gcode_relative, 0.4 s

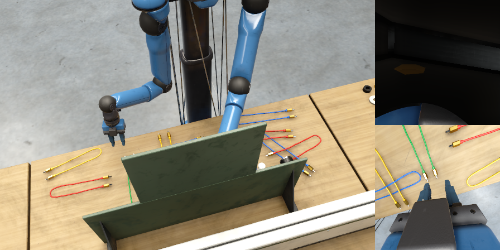R 296 -491 132, 26 -5 -97, -18 -98 0, 37. L 638 -70 68, 35 0 -94, 0 -100 0, 26. Base. Camera 1215 -311 1473, -56 10 -82, 24 97 -6

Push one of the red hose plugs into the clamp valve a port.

T2 G91 G1 X-29.5 Y0.7 Z34.7
